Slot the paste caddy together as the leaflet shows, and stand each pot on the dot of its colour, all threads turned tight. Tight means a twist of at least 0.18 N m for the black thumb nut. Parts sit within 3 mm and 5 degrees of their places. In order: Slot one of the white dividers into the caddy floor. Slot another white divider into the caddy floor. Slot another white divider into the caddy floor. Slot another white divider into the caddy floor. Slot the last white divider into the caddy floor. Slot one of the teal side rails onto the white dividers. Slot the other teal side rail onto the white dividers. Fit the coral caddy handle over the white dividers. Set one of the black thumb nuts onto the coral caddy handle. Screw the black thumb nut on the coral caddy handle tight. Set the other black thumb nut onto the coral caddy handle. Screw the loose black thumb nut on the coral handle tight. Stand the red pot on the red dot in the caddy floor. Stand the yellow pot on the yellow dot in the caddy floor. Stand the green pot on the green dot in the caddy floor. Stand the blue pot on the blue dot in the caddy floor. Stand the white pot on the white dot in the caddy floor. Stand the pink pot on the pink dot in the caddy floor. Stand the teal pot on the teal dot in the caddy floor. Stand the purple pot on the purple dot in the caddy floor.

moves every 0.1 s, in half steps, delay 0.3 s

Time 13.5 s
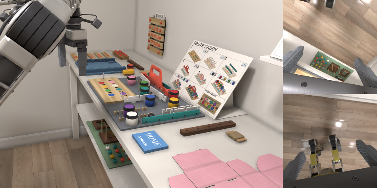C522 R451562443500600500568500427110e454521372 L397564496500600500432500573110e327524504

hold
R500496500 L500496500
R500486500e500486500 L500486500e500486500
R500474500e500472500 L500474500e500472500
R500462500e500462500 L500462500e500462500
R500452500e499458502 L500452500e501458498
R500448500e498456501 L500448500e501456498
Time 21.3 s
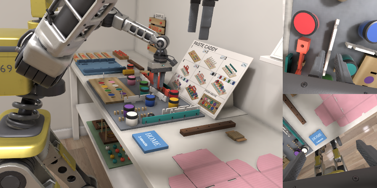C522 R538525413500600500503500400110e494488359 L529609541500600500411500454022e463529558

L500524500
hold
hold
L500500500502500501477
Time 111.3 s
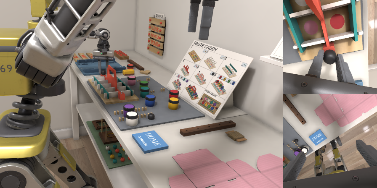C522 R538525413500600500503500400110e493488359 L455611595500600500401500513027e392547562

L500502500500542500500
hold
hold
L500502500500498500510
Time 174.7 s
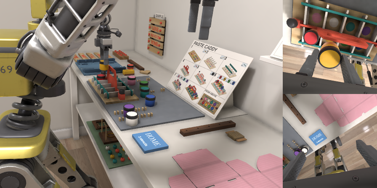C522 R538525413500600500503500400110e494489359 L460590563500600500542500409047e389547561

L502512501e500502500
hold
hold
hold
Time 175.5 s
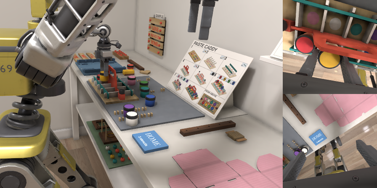C522 R538525413500600500503500400110e494488359 L460602563500600500542500409047e388547560

L500520500
L500524500
L500526500
L500522500
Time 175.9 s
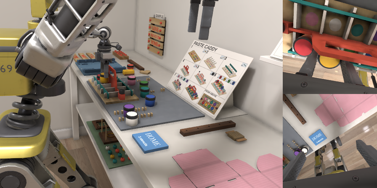C522 R538525413500600500503500400110e494488359 L461605564500600500540500408047e389546560

L500518500500500500503
hold
L500502500
hold
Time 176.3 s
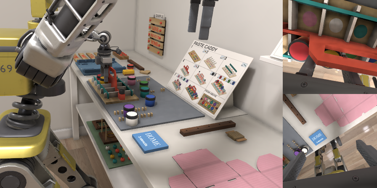C522 R538525413500600500503500400110e494488359 L461610564500600500540500409047e389546561

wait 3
L500476500
L500448500
L500424500e497510497
L502410501500500500503e506510502
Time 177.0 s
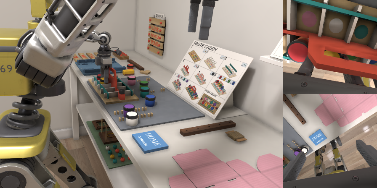C522 R538525413500600500503500400110e494488359 L461611564500600500540500409050e389546561

L518408501e527502514
L537418500499500502505
L565452503
L586490505500500500504
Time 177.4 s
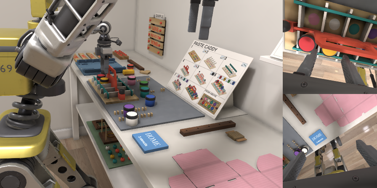C522 R538525413500600500503500400110e494488359 L461596564501600500540500408053e389547560

L596514504500500500500
L598524504
L598528504
L598528504
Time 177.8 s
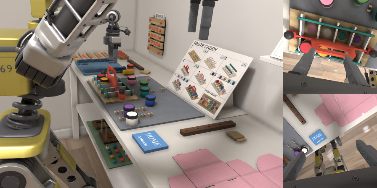C522 R538525413500600500503500400110e494488359 L474585564500600500540500408062e403543567

L596528504
L592532504
L574546504e573496491
L551558504e552500491
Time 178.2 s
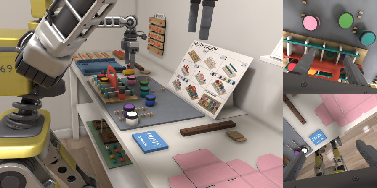C522 R538525413500600500503500400110e494488359 L495590565499600500540500408062e423539570

L528558504
L512552503
L504532501
L500512500
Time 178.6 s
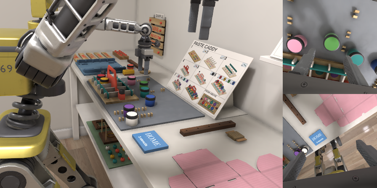C522 R538525413500600500503500400110e494488359 L511599566499600500540500408062e440538568

hold
hold
hold
L498516499
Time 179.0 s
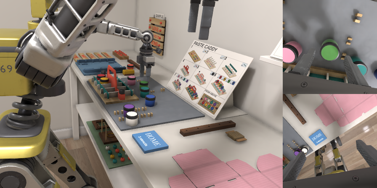C522 R538525413500600500503500400110e494488359 L513607566500600500540500408062e442540568

L498530499
L498534499
L500528500
L500518500
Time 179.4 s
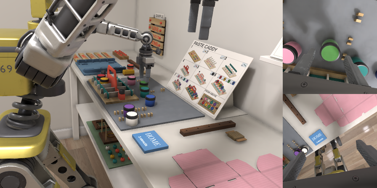C522 R538525413500600500503500400110e494488359 L512609566500600500540500408062e442540568

hold
hold
L500500500500500500483
hold
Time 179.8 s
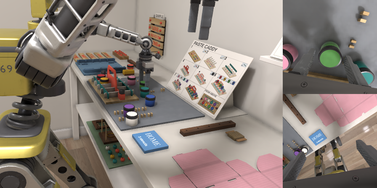C522 R538525413500600500503500400110e494488359 L512614566500600500540500408062e442542568

hold
hold
hold
hold
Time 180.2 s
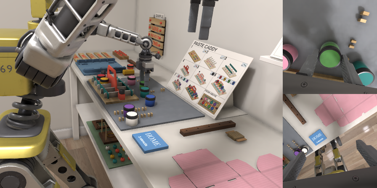C522 R538525413500600500503500400110e494488359 L512614566500600500540500408047e442542568

L498474499
L494444498
L483422493
L468414489
L451416482
L435424478
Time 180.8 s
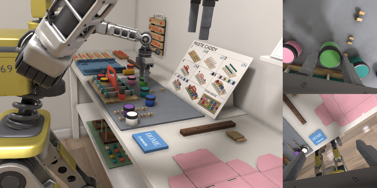C522 R538525413500600500503500400110e494488359 L511606565500600500540500408047e441541568

L424432473
L421438472
L417444471
L413450470
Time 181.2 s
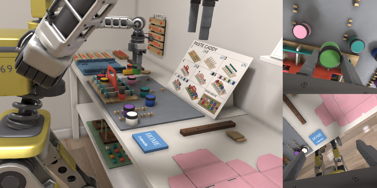C522 R538525413500600500503500400110e494488359 L500589561500600500540500408047e430538570

L411460469
L411472467
L423504471
L442536478e443526480
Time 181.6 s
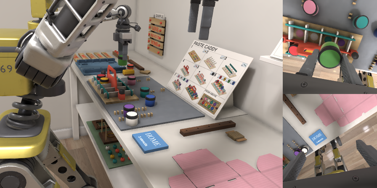C522 R538525413500600500503500400110e494488359 L481577555501600500540500408047e415539569

L468560489e459522485
L488570497e474512489
L496576499
L498574499
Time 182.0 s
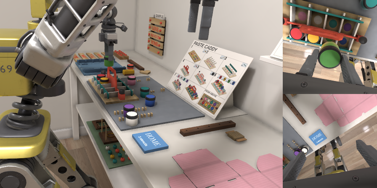C522 R538525413500600500503500400110e494488359 L467580550500600500540500408047e400544566

L500566500
L500554500
L500532500
L500512500
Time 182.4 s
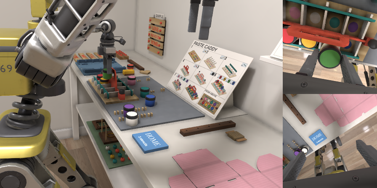C522 R538525413500600500503500400110e494488359 L466596550500600500540500408047e396545564

hold
hold
hold
L504506501
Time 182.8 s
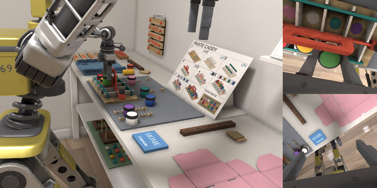C522 R538525413500600500503500400110e494488359 L466603550500600500540500408047e395545564

L506512502
L504518501
L502522501
L500524500
L500524500
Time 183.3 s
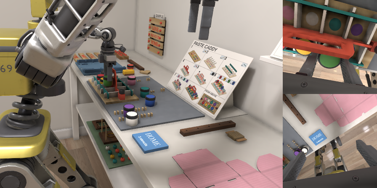C522 R538525413500600500503500400110e494488359 L467604550500600500540500408047e396544564

L500522500
L500518500500500500503
L500510500
hold
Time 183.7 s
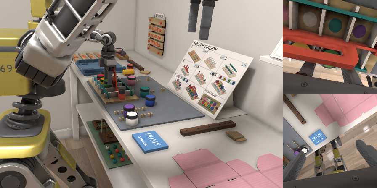C522 R538525413500600500503500400110e494488359 L467610550500600500540500408047e397544565

hold
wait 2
L500476500
L500448500e493508496
L502424499e492510498
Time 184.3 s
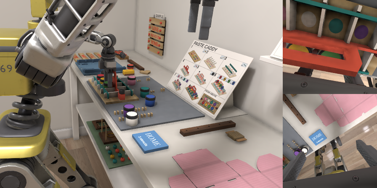C522 R538525413500600500503500400110e494488359 L467611550500600500540500408050e397544565

L505412497500500500503e506506502
L520414487
L540426476500500500505
L561464461
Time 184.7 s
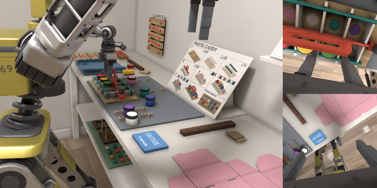C522 R538525413500600500503500400110e494488359 L467601550500600500540500408050e396545564

L575502452499500502504
L580526449
L580536449
L578538449
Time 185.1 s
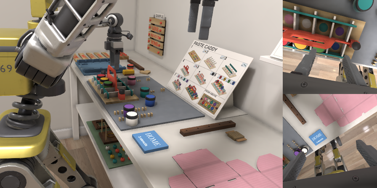C522 R538525413500600500503500400110e494488359 L477587543500600500540500408062e407542568

L578538451501500498503
L580538451
L580538451e598496477
L577538453e593496470
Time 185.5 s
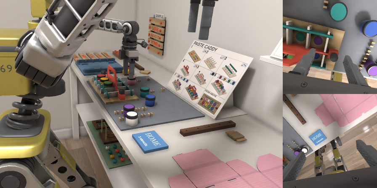C522 R538525413500600500503500400110e494488359 L494594532499600500540500408065e430537570

L572536456
L558528464
L542520474
L525512486
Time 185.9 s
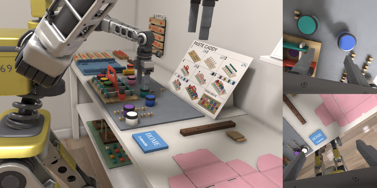C522 R538525413500600500503500400110e494488359 L511603522499600500540501408064e452536565

L507506496
L500502500
hold
hold
